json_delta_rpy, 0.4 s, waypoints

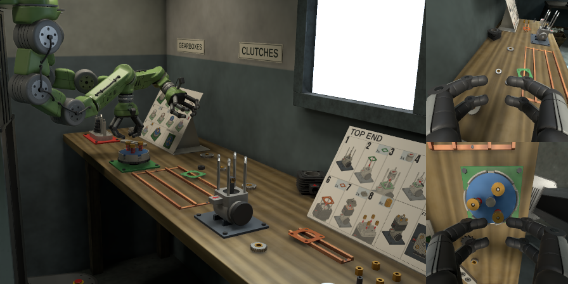R 369 69 107, 0 0 -100, -95 -31 0, 28, tips 19 -22 131, 18 22 131, -18 22 131, -18 -21 130. L 634 62 200, 45 -71 -54, -84 -54 0, 28, tips 18 22 130, 18 -22 130, -18 -22 131, -18 22 130. Base. Camera 270 -1861 548, 23 95 -23, 97 -23 1

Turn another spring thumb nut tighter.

{"right": {"position": {"x": 48.7, "y": -7.7, "z": 40.6}, "rotation": {"roll": 0.0, "pitch": 0.0, "yaw": -31.5}, "thumb": {"thumb_x": -0.2, "thumb_y": -0.1, "thumb_z": 0.0}, "index": {"index_x": 0.0, "index_y": 0.5, "index_z": 0.1}, "middle": {"middle_x": 0.0, "middle_y": -0.4, "middle_z": -0.2}, "ring": {"ring_x": 0.0, "ring_y": 0.2, "ring_z": 0.0}}, "left": {"position": {"x": 0.1, "y": 0.0, "z": 0.0}, "thumb": {"thumb_x": 0.0, "thumb_y": 0.6, "thumb_z": 0.1}, "index": {"index_x": 0.0, "index_y": -0.2, "index_z": -0.1}, "middle": {"middle_x": 0.0, "middle_y": 0.1, "middle_z": 0.3}, "ring": {"ring_x": 0.0, "ring_y": -0.4, "ring_z": -0.3}}, "base": {"forward": 0.1, "left": 0.0, "turn_left": 0.0}}
